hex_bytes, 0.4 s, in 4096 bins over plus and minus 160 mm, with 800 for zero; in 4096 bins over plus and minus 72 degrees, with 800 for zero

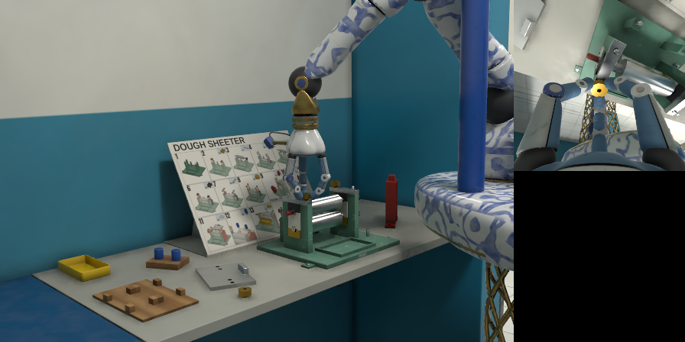R 105 255 1314, -1 100 1, 83 0 56, 20, tips 0 -18 146, 15 9 146, -16 9 146. Base. Camera 407, 0 15 99, 100 3 0

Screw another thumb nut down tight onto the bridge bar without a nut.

7FE7FA8028087FBA32F888008008007FF8037F3800800800800800800
